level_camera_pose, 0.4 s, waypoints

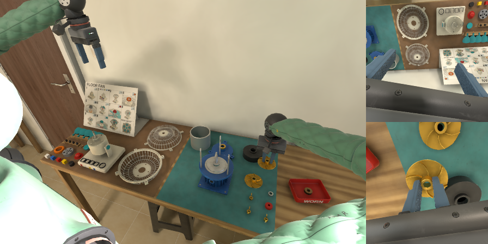R 332 717 640, 0 100 0, -93 0 38, 21. L -358 237 739, 0 100 0, -78 0 63, 110. Base. Camera 1571, -5 59 81, 100 8 0
R583679410500600500407500538021 L411559435500600500422500563110 B500500500

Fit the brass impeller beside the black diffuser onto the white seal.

R563648407500600500407500538010 L410559435
